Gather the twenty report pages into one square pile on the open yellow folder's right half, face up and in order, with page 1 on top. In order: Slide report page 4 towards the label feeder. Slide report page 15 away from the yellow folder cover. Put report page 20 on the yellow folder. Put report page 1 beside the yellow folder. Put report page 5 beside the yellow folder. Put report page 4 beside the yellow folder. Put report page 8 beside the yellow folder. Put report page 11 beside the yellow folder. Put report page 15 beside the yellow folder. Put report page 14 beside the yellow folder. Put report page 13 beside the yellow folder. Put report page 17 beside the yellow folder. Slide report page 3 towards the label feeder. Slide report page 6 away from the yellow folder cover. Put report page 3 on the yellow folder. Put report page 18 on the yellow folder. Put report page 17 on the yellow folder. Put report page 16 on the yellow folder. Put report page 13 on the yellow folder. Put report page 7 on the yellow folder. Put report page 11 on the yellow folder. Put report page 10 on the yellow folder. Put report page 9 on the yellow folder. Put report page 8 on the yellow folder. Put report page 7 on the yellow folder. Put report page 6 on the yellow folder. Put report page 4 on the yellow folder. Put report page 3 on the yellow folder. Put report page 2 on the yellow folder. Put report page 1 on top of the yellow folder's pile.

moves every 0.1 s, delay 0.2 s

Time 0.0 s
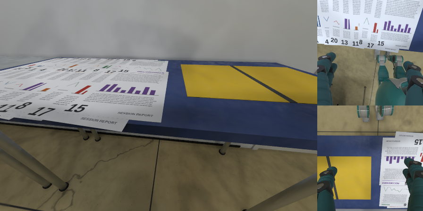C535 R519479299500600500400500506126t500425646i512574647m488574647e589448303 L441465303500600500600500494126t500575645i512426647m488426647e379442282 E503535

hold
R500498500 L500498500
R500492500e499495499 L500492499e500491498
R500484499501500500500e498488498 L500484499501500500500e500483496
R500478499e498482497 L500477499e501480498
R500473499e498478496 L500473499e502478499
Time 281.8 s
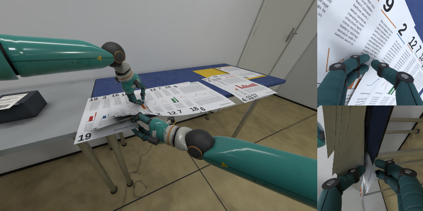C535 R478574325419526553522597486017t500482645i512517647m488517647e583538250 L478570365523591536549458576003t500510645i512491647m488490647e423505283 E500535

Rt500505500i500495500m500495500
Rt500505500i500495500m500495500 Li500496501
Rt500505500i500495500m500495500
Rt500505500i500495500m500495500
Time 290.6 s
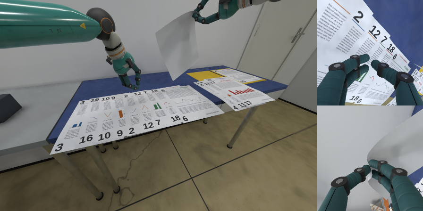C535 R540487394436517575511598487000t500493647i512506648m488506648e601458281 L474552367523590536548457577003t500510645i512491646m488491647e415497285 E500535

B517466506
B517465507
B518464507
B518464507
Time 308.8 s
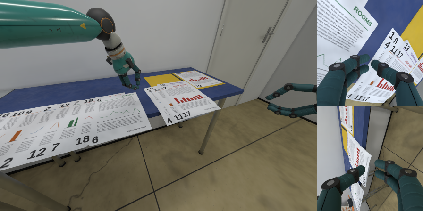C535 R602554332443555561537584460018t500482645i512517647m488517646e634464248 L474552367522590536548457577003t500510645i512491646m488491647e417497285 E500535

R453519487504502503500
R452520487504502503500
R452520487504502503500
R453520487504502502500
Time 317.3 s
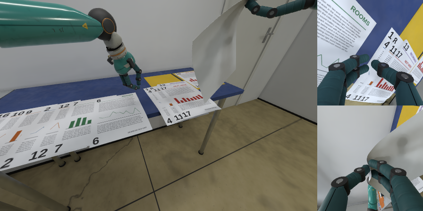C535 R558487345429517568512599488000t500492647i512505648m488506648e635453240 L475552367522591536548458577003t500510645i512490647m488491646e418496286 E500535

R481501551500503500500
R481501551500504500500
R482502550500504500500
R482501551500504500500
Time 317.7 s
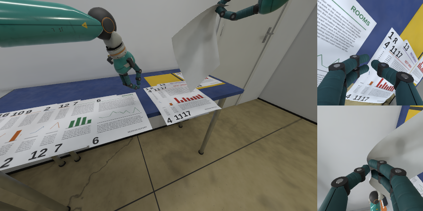C535 R549487368432517571512598488000t500492647i512505648m488506648e626456260 L475551367522590536548457577003t500510645i512490647m488491646e417497286 E500535

R482502552
R484502544500503500500
R491501524
hold
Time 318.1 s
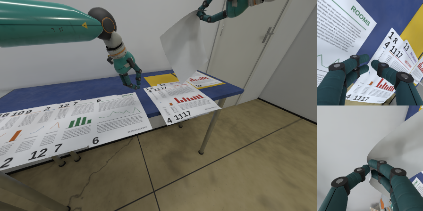C535 R541486390435517574512598487000t500492647i512505648m488506648e609456278 L475551367522590536548457577003t500510645i512490647m488491646e417497286 E500535

hold
hold
hold
hold
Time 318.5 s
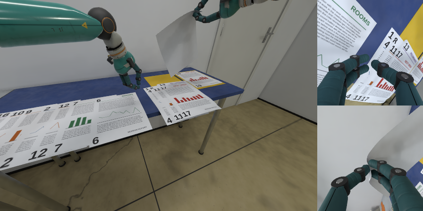C535 R540486394436517575512598487000t500492647i512505648m488506648e603457282 L475551367522590536548457577003t500510645i512490647m488491646e417497286 E500535

R500502500
hold
hold
hold
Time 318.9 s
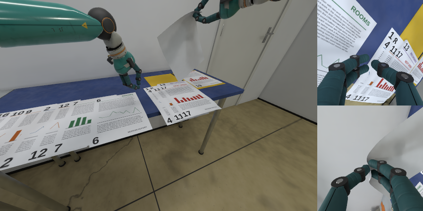C535 R540487394436517575512598487000t500492647i512505648m488506648e603457282 L475551367522590536548457577003t500510645i512490647m488491646e417497286 E500535

hold
hold
hold
hold
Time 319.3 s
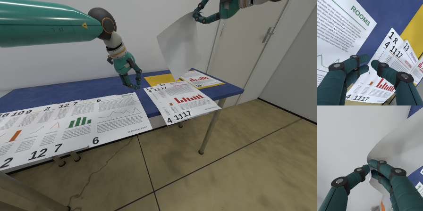C535 R540487394436517575512598487000t500492647i512505648m488506648e603457282 L475551367522590536548457577003t500510645i512490647m488491646e417497286 E500535

hold
B502498501
B506494504
B511489507
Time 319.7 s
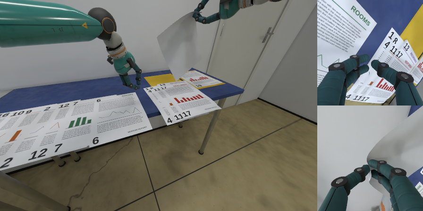C535 R540487394436517575512598487000t500492647i512505648m488506648e603457282 L475551367523590536548457577003t500510645i512490647m488491646e417497286 E500535

B516484510
B521479512
B525476514
B528473516
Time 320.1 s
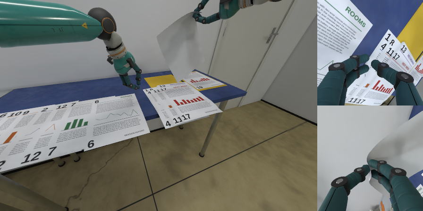C535 R540487394436517575512598487000t500492647i512505648m488506648e602457281 L475551367523590536548457577003t500510645i512490647m488491646e417497285 E500535

B531470518
B533467520
B535466521
B536465522
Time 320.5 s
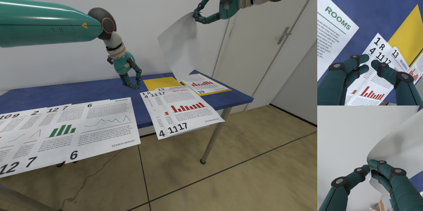C535 R540487394436517575512598487000t500492647i512505648m488506648e602457280 L475551367523590536548457577003t500510645i512490647m488491646e416497285 E500535

R500500501 B537465522
B536465521
R500500500 B535465521
B534467520
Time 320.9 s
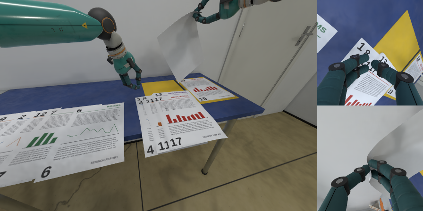C535 R540487394436517575512598487000t500492647i512505648m488506648e601457280 L475551367523590536548457577003t500510645i512490647m488491646e416497284 E500535

B532469519
B530471518
B526475516
B522478513
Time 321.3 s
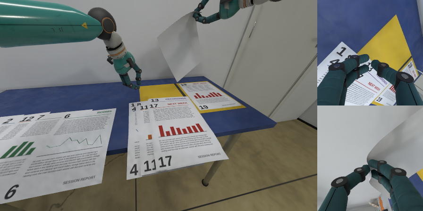C535 R540487394436517575512598487000t500492647i512505648m488506648e602457280 L474551367522590536548457577003t500510645i512490647m488491646e416497285 E500535

B518482510
B514487508
B509491506
hold
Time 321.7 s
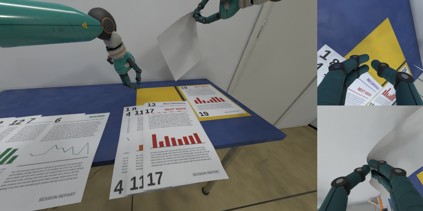C535 R540487394436517575512598487000t500492647i512505648m488506648e602457281 L474551367522591536548458577003t500510645i512490647m488491646e417497285 E500535

hold
hold
hold
hold
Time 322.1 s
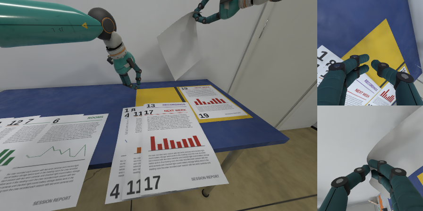C535 R540487394436517575512598487000t500492647i512505648m488506648e603457283 L475551367522590536548457577003t500510645i512490647m488491646e417497286 E500535

hold
hold
hold
hold
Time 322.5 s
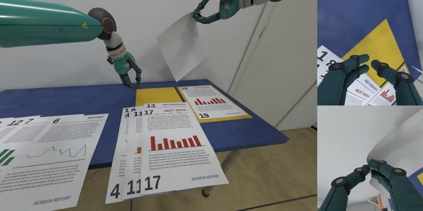C535 R540487394436517575512598487000t500492647i512505648m488506648e603457282 L474552367522591536548457577003t500510645i512490647m488491646e417497286 E500535

hold
hold
hold
R503502498
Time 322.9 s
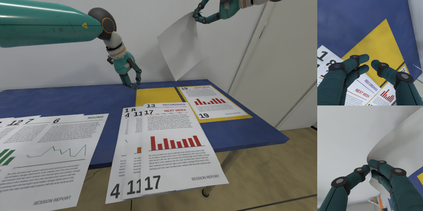C535 R540487394436517575512598487000t500492647i512505648m488506648e603457282 L475551367522590536548457577003t500510645i512490647m488491646e417497286 E500535

R507506495
R510514492
R512520489499501500500
R517528483497501498500
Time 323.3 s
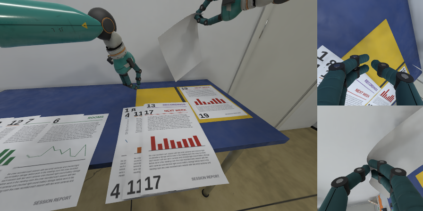C535 R542489393436517575512598487000t500492647i512505648m488506648e604458281 L475551367523590536548457577003t500510645i512490647m488491646e417497286 E500535

R521531478496500497500
R524532473495499496500
R526531471495499495500
R528532470494500495500
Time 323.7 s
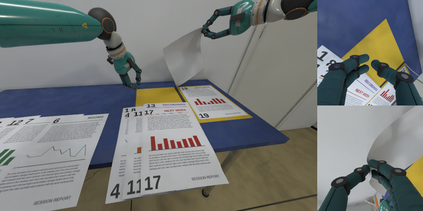C535 R550502384437523574515597482000t500492647i512505648m488506648e612462276 L475551367523590536548457577003t500510645i512490647m488491646e417497286 E500535

R527532470494500495500
R527532470494500495500
R526532471494500495500
R525534472494499495500
